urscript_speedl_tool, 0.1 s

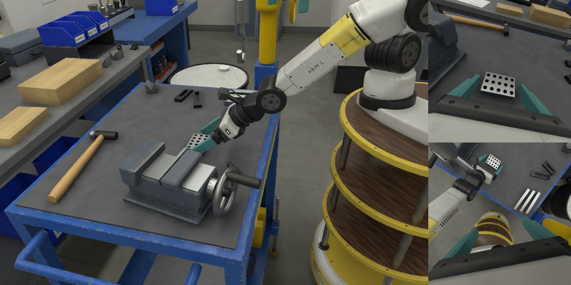R 174 190 865, 0 100 0, -49 0 87, 110. L -71 528 754, -73 64 21, 28 0 96, 98. Camera 1475, -3 58 82, 100 6 0

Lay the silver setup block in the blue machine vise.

speedl(in_tool([0.000, 0.000, 0.000, 0.00, 0.00, 0.00]), a=5) # right
rq_move(0) # right
speedl(in_tool([0.000, 0.001, 0.027, 0.00, 0.00, 0.00]), a=5) # left
rq_move(28) # left
